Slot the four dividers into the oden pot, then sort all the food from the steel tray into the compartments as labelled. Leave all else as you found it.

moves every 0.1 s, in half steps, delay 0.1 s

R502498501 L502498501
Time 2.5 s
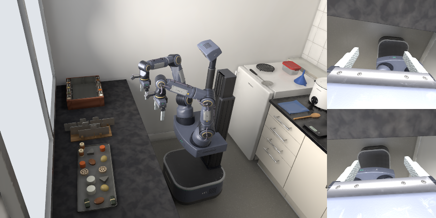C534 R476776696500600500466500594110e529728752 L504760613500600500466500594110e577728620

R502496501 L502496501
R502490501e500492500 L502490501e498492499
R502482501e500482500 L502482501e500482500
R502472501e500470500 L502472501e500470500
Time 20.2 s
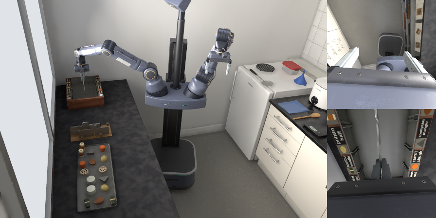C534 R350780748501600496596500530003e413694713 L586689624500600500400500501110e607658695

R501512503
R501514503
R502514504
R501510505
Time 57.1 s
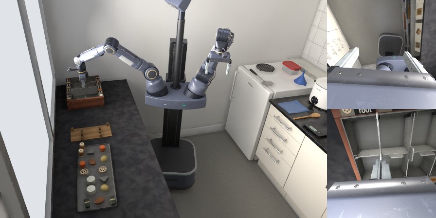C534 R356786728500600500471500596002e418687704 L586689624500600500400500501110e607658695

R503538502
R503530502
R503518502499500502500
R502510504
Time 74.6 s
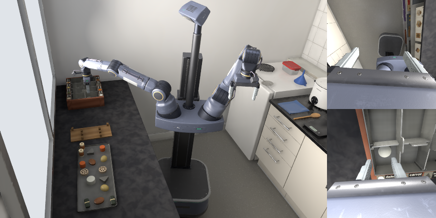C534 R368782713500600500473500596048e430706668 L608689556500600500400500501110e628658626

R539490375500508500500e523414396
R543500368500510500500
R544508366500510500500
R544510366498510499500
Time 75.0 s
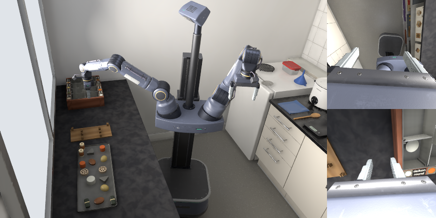C534 R376782686499600500479499598044e437690648 L608689555500600500400500501110e628658626

R544510371499510497500
R543512368500510500500
R541512369500510500500
R543512368498510499500
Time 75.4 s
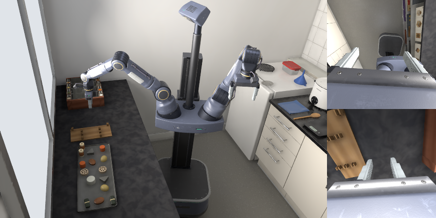C534 R385785658499600501487499599044e445680636 L608689555500600500400500501110e628658626

R541512372498510499500
R543512368500510500500
R542512367500510500500
R542512367500510500500
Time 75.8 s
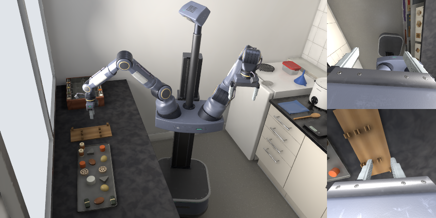C534 R394788631500600501494499600044e452676626 L608689555500600500400500501110e628658626

R542514367498510499500
R542512370498510499500
R543512368498510499500
R542512367500510500500e528514431
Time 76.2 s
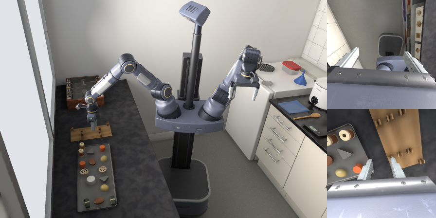C534 R403791603500600500501500600044e457677615 L608689555500600500400500501110e628658626

R541512372500510500500e529520429
R542512367499510502500
R542512370497510501500
R542512370498510499500
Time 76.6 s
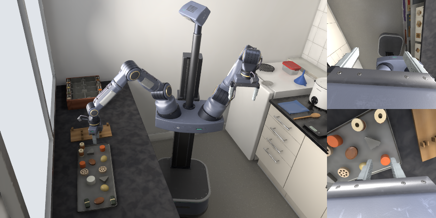C534 R412794576500600500508500600044e464682601 L608689555500600500400500501110e628658626

R541512372500510500500
R542512370500510500500
R541512372499510502500
R541514369497510501500
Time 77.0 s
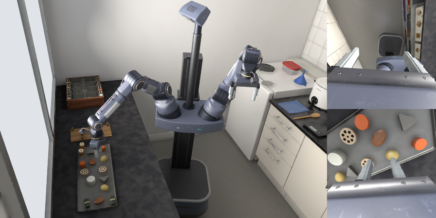C534 R420797549500600501515499599044e470691587 L608689555500600500400500501110e628658626

R542514367498510499500
R541512369498510499500
R541512372500508500500
R535510386499508502500
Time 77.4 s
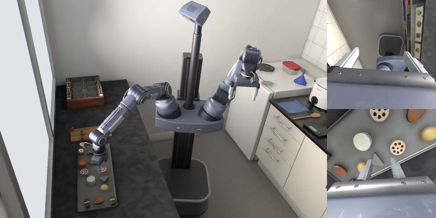C534 R429799522500600501522499598044e475708576 L608689555500600500400500501110e628658626

R528508410497506501500
R518504441497506501500
R508500474
R503498490
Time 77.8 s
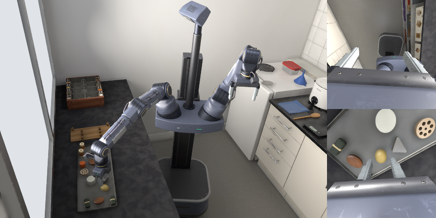C534 R433801508500600501526499597044e474722572 L608689555500600500400500501110e628658626

hold
hold
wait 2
R500496504
hold
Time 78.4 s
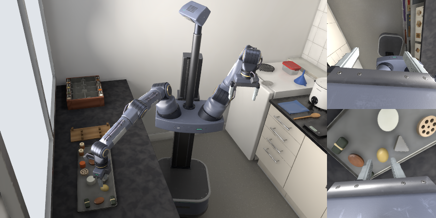C534 R433801508500600500526500597044e474722572 L608689555500600500400500501110e628658626

R500496504
hold
hold
hold
R504514505
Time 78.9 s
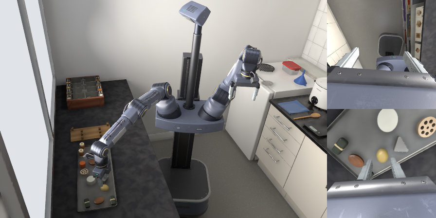C534 R433801508500600500526500597044e474722572 L608689555500600500400500501110e628658626

R507530504
R507548504
R503552502
R501544503
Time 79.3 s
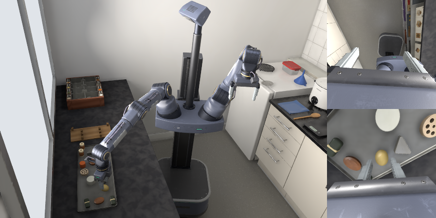C534 R434810508500600501526499597044e474727571 L608689555500600500400500501110e628658626

R501528503
R501514503
hold
hold
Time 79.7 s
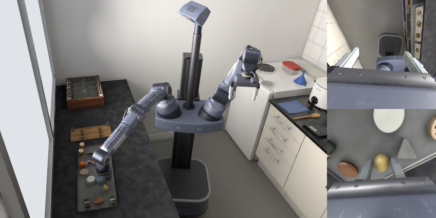C534 R434814508500600500526500597044e473730571 L608689555500600500400500501110e628658626

R502498504500502500497
R502498504500502500496
hold
R502496501
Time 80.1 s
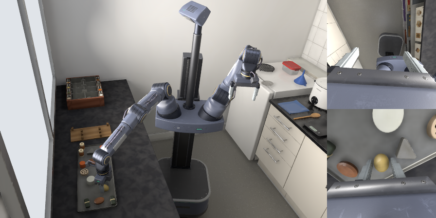C534 R434814508500600501527500596040e474729571 L608689555500600500400500501110e628658626

R502496501500500500497
hold
R501498503500500500497
R501498503
hold
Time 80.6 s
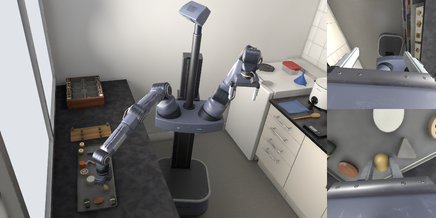C534 R434814508500600501527499596037e473730571 L608689555500600500400500501110e628658626

hold
R501476503500500500496
R501450503500500500509
R500428504
R497424514500498500500
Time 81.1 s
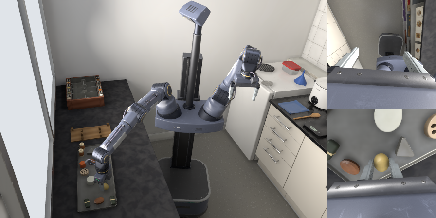C534 R434808508500600501527499596036e474724572 L608689555500600500400500501110e628658626

R481440545500496500500
R465462581500496500500e502414524
R451478610500494500500e494412535
R443482624500494500500e481420545
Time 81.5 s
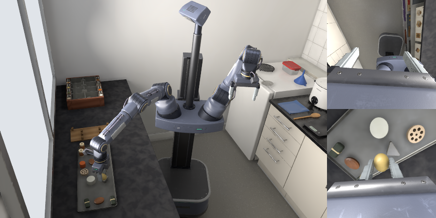C534 R428797519500600500525500597037e474706577 L608689555500600500400500501110e628658626

R442484630500494500500e472432549
R441486632500494500500
R442486630503492499500
R441486632503492499500
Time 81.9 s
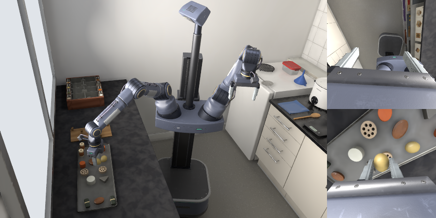C534 R416795546500600500520500598037e467693588 L608689555500600500400500501110e628658626

R443486628500494500500
R441484632500494500500
R441484632500494500500
R440486629502492501500
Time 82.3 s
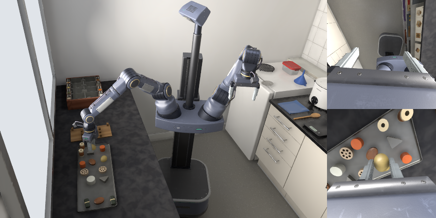C534 R403792572500600500515500599037e459686600 L608689555500600500400500501110e628658626

R440486629502492501500
R442486630500494500500
R443486628500494500500
R441484632500494500500
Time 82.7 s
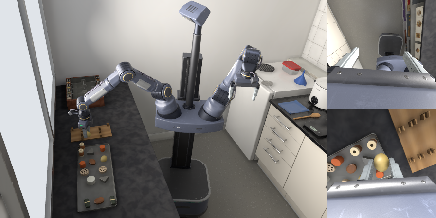C534 R390789598500600500510500600037e451685612 L608689555500600500400500501110e628658626

R441484632500492500500
R442484630500494500500
R439484631502494501500
R442486626501494503500
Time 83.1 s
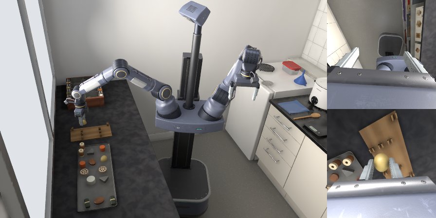C534 R377787625501600500505500600037e442688623 L608689555500600500400500501110e628658626

R442486630499492502500
R443486628500492500500
R444486627500494500500
R450488612500494500500
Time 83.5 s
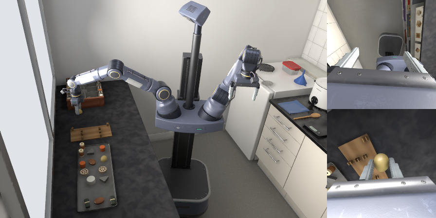C534 R364784651501600500500500600037e433697636 L608689555500600500400500501110e628658626

R461490593
R474492561501496503500
R489496528501498503500
R497496510
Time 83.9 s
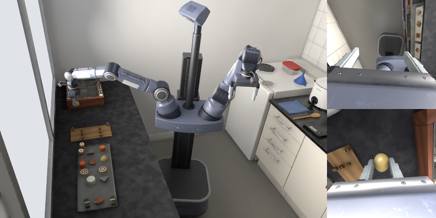C534 R356783668500600500496500600037e429704645 L608689555500600500400500501110e628658626

hold
hold
hold
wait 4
B498499500
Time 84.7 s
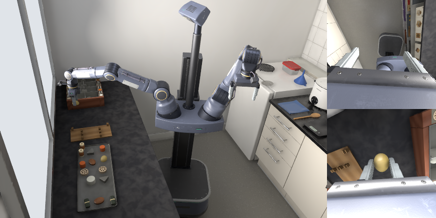C534 R356783668500600501497499600037e429704645 L608689555500600500400500501110e628658626

B491497500
R503500502498500499500 B480494500
B469490500
B460487500
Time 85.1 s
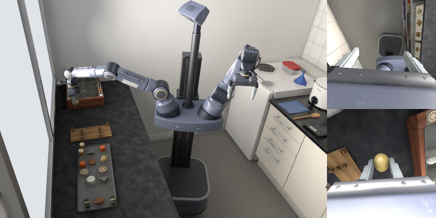C534 R354783675500600500497500600037e426705653 L606689562500600500400500501110e626658633

B451485500
B445483500
B439480500
B435479500
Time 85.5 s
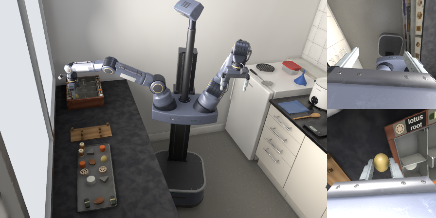C534 R347783697500600500497500600037e420705675 L599689585500600500400500501110e619658655

B433479499
R501498503 B434479499
B433479500
B437480500
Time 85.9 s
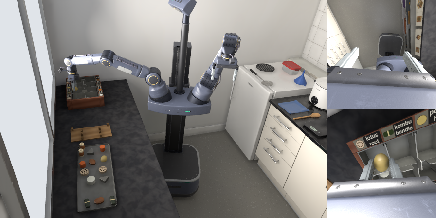C534 R339783725500600500497500600037e411705703 L590689612500600500400500501110e611658683

B444482500
B449484500
B457487500
B467490500
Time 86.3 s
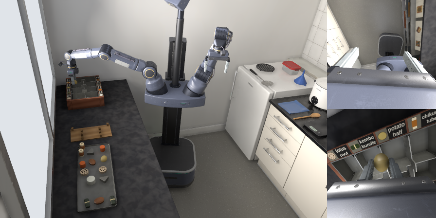C534 R332783747500600500497500600037e405705724 L584689635500600500400500501110e604658704

B476492500
B487495500
hold
hold
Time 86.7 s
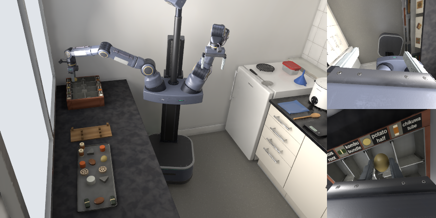C534 R330783754500600500497500600037e403705731 L581689641500600500400500501110e602658711

hold
hold
hold
hold
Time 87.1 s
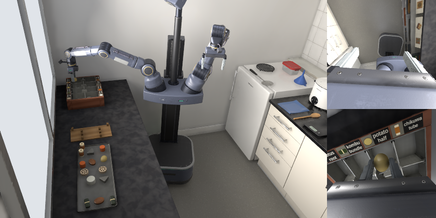C534 R330783753500600500497500600037e403705731 L582689640500600500400500501110e602658711

hold
hold
R501514503
R501534503
R501554503
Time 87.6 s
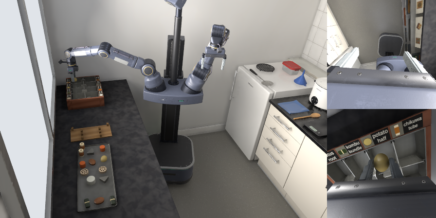C534 R330785753500600500497500600037e402707731 L582689640500600500400500501110e602658711

R502564501
R500566500
R496560500
R496558500
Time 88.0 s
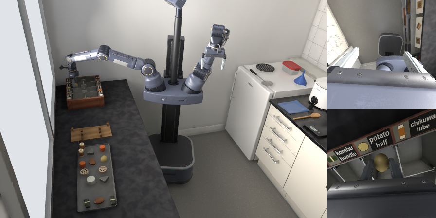C534 R330798753501600500497500600037e399714732 L582689640500600500400500501110e602658711

R496552500
R500542500
R500528500500500500510
R502512501500500500504
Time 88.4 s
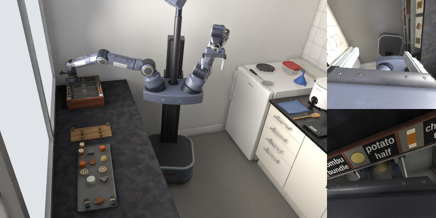C534 R329808753501600500497500600037e398720732 L582689640500600500400500501110e602658711

hold
hold
hold
hold
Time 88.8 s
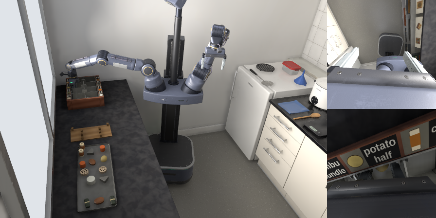C534 R329810753501600500497500600041e398721732 L582689640500600500400500501110e602658711

hold
hold
R502478501
R502454501
R502422501
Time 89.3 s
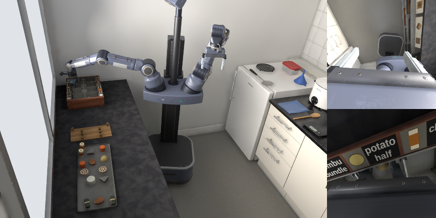C534 R329805753501600500497500600041e398718732 L582689640500600500400500501110e602658711

R502400501
R504396498
R507410488500500500511
R520436456
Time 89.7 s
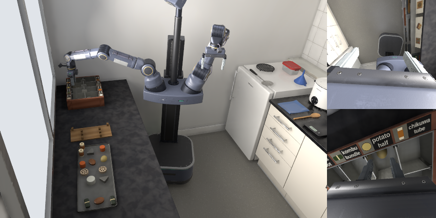C534 R329786752500600500497500600041e402707731 L582689640500600500400500501110e602658711

R534462420
R544482391500498500500
R547492377
R550498376500498500500
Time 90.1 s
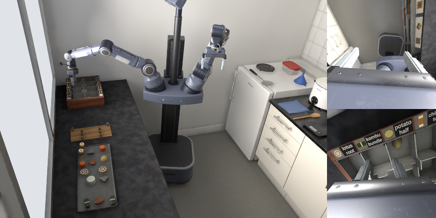C534 R337781731500600500496500600052e409694719 L582689640500600500400500501110e602658711

R551498379e540464438
R551498375
R550498376
R549498378500498500500
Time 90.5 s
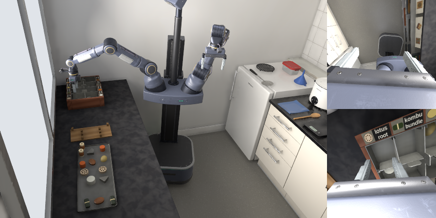C534 R347781706500600500495500600052e418688707 L582689640500600500400500501110e602658711

R549502378
R551506375498498499500
R551512375
R548516380
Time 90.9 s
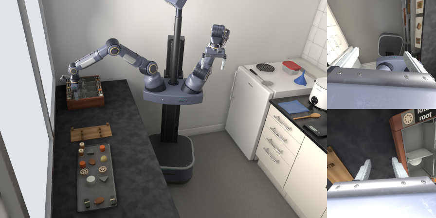C534 R358783680500600500494500600052e424686697 L582689640500600500400500501110e602658711

R549518378500498500500
R548518380
R550520376
R549520378498498499500
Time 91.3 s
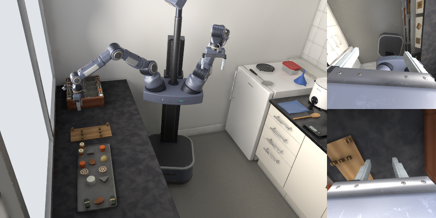C534 R368787655500600501493499600052e429691686 L582689640500600500400500501110e602658711

R551520375
R550520376499498502500
R548520380499498502500
R546520388
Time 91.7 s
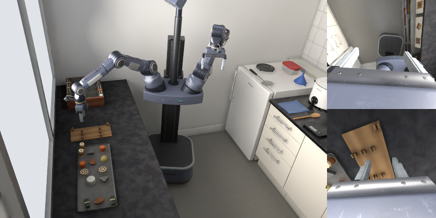C534 R378792629500600500492500600052e433700674 L582689640500600500400500501110e602658711

R543518393
R533514418
R524508447
R512502475
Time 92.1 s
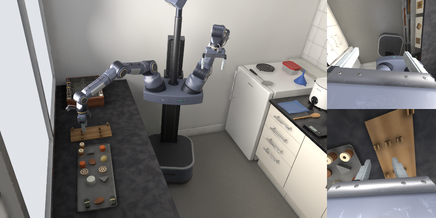C534 R385795611500600500492500600052e436713667 L582689640500600500400500501110e602658711

hold
hold
hold
hold
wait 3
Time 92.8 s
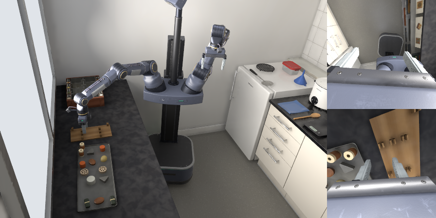C534 R385795610500600500492500600052e436713666 L582689640500600500400500501110e602658711

R501498503 B502501500
B509503500
B519506500
B529509500
B538512500
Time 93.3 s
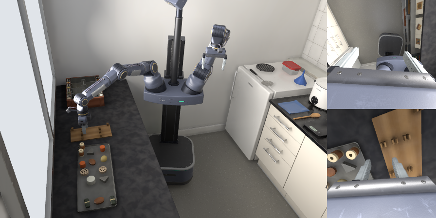C534 R387795606500600500492500600052e438714659 L583689636500600500400500501110e604658704

R502496501 B546515500
B554517500
B560519500
B563520500
